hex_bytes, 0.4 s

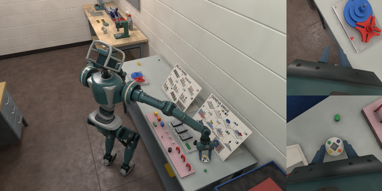R 435 1253 735, 7 89 -46, -99 1 -12, 57. L -219 1176 1594, 14 91 40, 94 1 -35, 28. Base. Camera 1270, -1 66 75, 100 1 0

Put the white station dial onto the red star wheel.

8028028017F07F87FA929800800800800800800BDF800800800
